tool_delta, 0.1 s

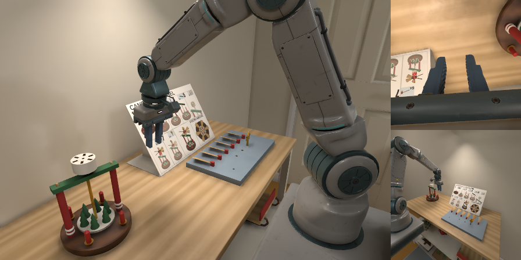R -131 331 679, -10 99 8, -64 0 -77, 26. Base. Camera 544, 0 40 92, 100 1 0

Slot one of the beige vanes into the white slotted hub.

R511444527500496497500 B500500500
